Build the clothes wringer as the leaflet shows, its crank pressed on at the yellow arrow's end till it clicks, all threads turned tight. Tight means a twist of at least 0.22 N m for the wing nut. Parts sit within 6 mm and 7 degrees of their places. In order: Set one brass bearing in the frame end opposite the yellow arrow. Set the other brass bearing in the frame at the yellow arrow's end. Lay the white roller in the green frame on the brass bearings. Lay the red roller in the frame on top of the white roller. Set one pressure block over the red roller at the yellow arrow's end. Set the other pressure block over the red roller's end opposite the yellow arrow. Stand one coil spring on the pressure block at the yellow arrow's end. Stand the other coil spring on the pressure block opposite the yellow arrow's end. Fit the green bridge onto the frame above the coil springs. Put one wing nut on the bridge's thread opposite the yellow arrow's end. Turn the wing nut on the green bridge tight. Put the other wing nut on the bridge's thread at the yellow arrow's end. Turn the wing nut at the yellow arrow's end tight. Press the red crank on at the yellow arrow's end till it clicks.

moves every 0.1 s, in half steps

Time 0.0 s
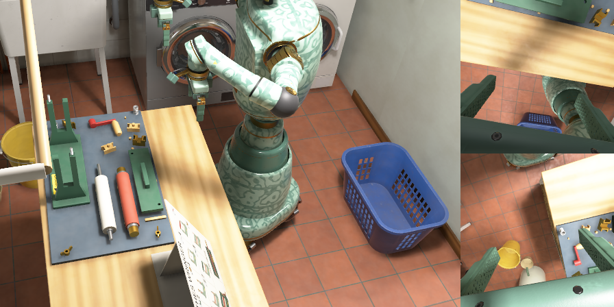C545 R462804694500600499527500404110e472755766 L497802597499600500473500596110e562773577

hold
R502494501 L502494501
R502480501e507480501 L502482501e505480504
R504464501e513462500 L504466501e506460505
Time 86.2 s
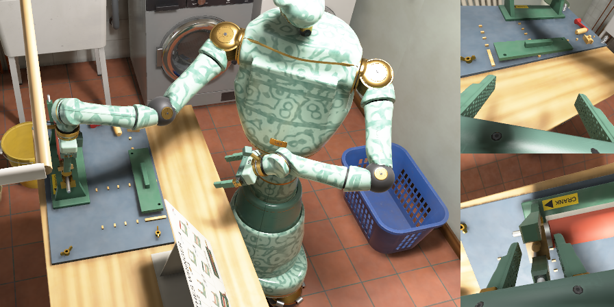C545 R400835557487599496470500595046e471800587 L521840564419553523527500596110e637806539

R517418506
R527408510
R546406515500504500500
R566418526500506500500
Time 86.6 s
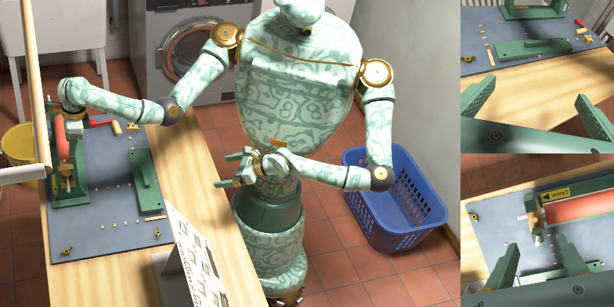C545 R407817559486599495471501596051e476794580 L521840564419553523527500596110e637806539

R575452552502506500500
R572488578502508498500e574508468
R558524596502508498500e563524482
R545544601502508498500
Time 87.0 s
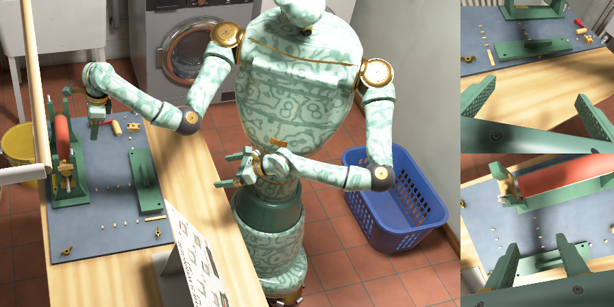C545 R420816575485599495476501597051e491795573 L521840564419553523527500596110e637805539

R535558601502508498500
R531562600502506500500
R527566599502506500500
R527566599502506500500
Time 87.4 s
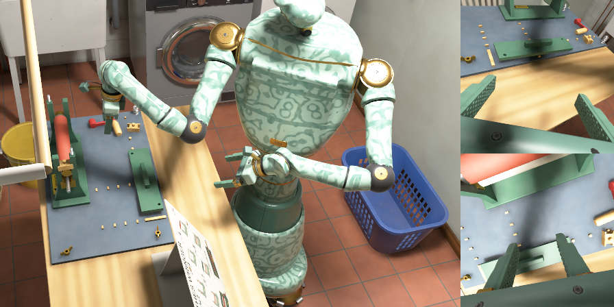C545 R427829595485599497481500598051e496808578 L521840564419553523527500596110e637805539

R525566597502506500500
R523566597502506500500
R523566597500506500500
R523566597500506500500e509558555
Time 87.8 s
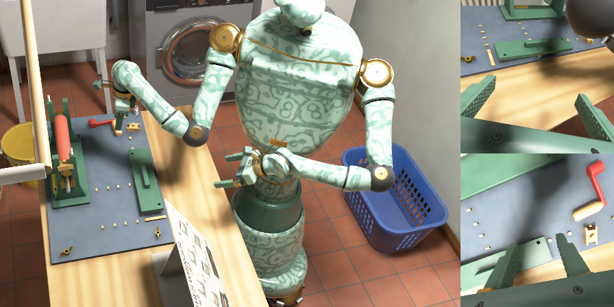C545 R432843615484599497485500599051e498820587 L521840564419553523527500596110e637805539

R523564597500508500500
R523564597502508500500
R524564595502506502500
R524562593500504502500
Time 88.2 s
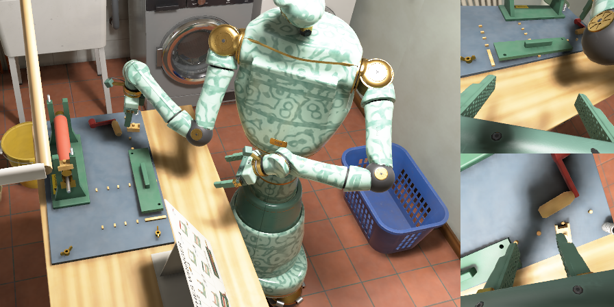C545 R437857635483599499489500599051e501831599 L521840564419553523527500596110e637805539

R521552578500504500500
R515538558500504500500e519534557
R508520530
R504506511
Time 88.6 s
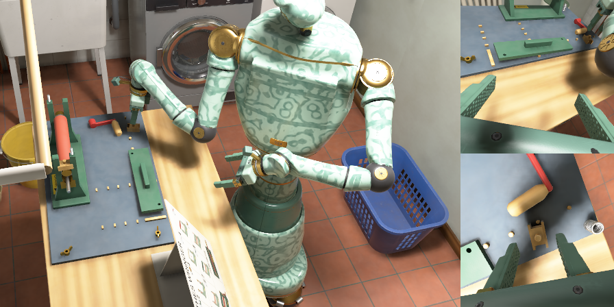C545 R439863645483599498491500600051e505838610 L521840564419553523527500596110e637806539

hold
R500500500
R500502500
R500520500500502500500e521514527
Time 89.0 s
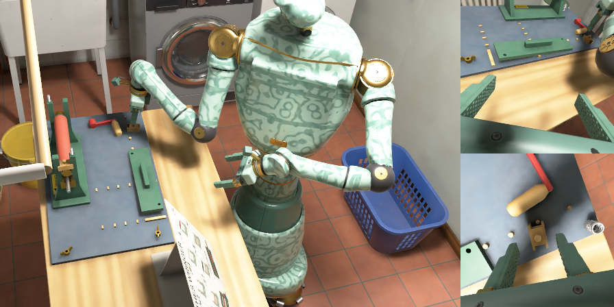C545 R439864645483599499492500600051e505838610 L521840564419553523527500596110e637806539

R500538500e537524550
R500546500e542528564
R500546500e538524563
R500540500e532516553
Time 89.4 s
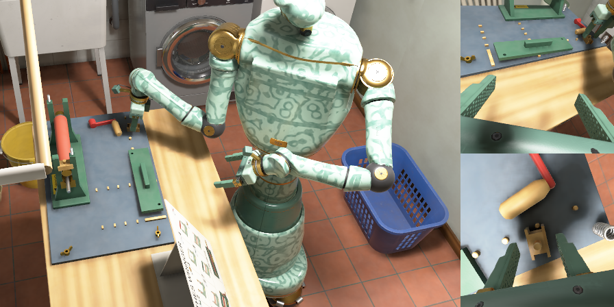C545 R439874645483599499493500600051e512843622 L521840564419553523527500596110e637806539

R502530500e524510542
R502516500
hold
hold
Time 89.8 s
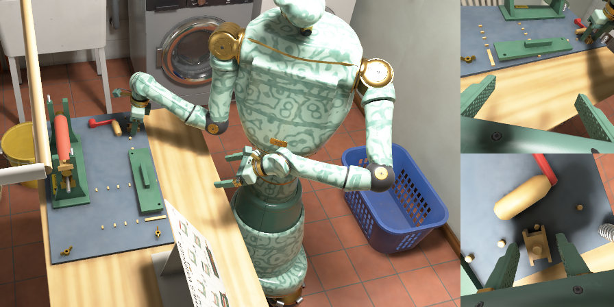C545 R439877645483599499493500600051e515844627 L521840564419553523527500596110e637805539

R500498500500500500460
R500498500500500500460
R500500500500500500460
R500500500500500502490
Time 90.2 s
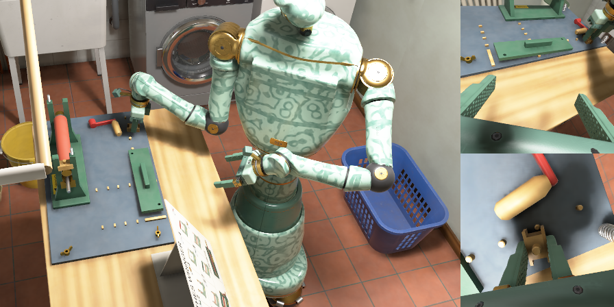C545 R439877645483599499493500600026e515844627 L521840564419553523527500596110e637805539

R500500500500500500490
R500500500500500500490
hold
hold
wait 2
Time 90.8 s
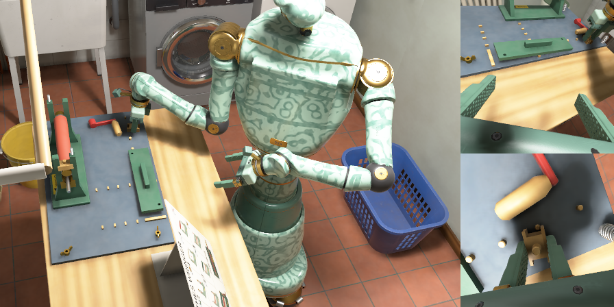C545 R439877644483598499493500600026e516844627 L521840564419553523527500596110e637805539

R500474502
R500448502
R500428500
R498418498500498498500
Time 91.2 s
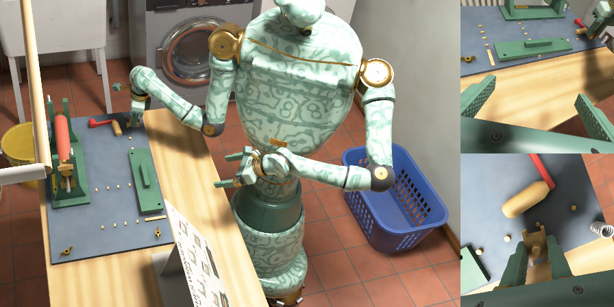C545 R439868645482598498492500600026e511843621 L521840564419553523527500596110e637805539

R491406496502496498500
R479402492502494498500
R460406484500494498500
R442414474500492498500
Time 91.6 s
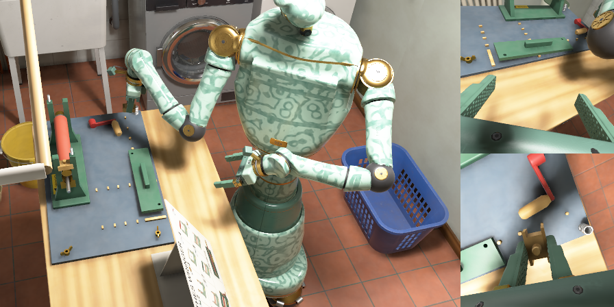C545 R435849643483598498489500599026e492831604 L521840564418553523527500596110e637805539

R431422470500492500500
R425426466500492500500
R421430466500492500500
R419434465500492502500
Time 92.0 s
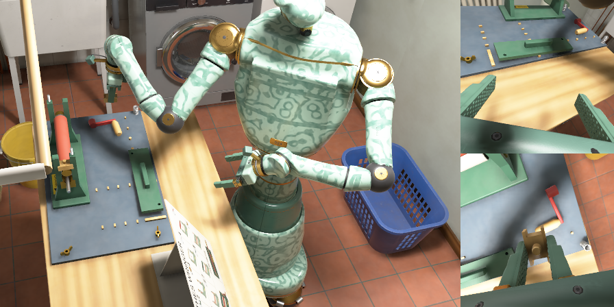C545 R420833636484599497483500598026e475816597 L521840564418553523527500596110e637805539

R420438463500492502500
R418440463500492502500
R414446462500492502500
R410452459500492502500
